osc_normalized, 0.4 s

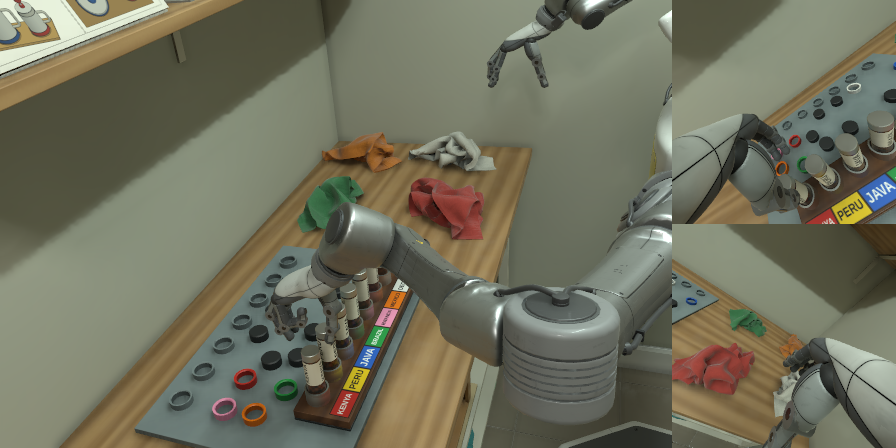R 470 -399 1103, 0 0 -100, 100 0 0, 104, tips 9 -10 133, 25 112 135, 7 113 135, -11 113 131. L 562 446 960, 0 0 -100, -99 -14 0, 51, tips 13 -17 134, 26 -85 136, 6 -84 135, -11 -45 66. Base. Camera 64 1085 1602, 48 -73 -49, -86 -49 -12

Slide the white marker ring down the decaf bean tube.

[0.005, -0.001, -0.002, 0.000, 0.000, 0.000, -1.00, 0.000, 0.000, 0.000, 0.000, 0.000, 0.000, 0.000, 0.000, 0.000, 0.000, 0.000, 0.000, 0.373, -0.413, -0.011, 0.000, 0.000, 0.000, -0.06, 0.000, 0.000, 0.000, 0.000, 0.000, 0.000, 0.000, 0.000, 0.000, 0.000, 0.006, 0.017, 0.000, 0.000, 0.000]
